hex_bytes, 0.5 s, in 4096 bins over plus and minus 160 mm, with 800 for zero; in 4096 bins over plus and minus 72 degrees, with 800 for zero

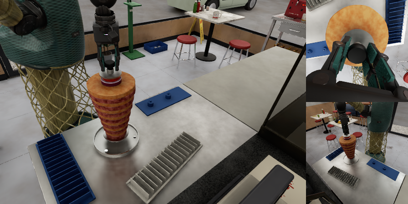R -144 336 664, 0 100 0, -98 0 -18, 37. Camera 744, 3 60 80, 100 -5 0

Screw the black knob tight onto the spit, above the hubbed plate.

8007FC80F7FA805E92B96
